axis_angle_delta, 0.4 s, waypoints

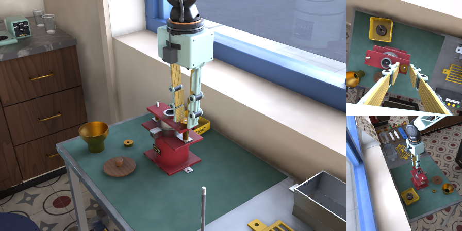R 590 -653 180, 0 0 -100, 14 -99 0, 39. Base. Camera 67 -1357 677, 49 72 -49, 82 -57 -2

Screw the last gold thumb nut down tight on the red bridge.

position: -1.1 2.8 5.5; rotation: 0.00 -0.01 1.00 18.9; gripper: 4.0
base: 0.0 0.0 0.0
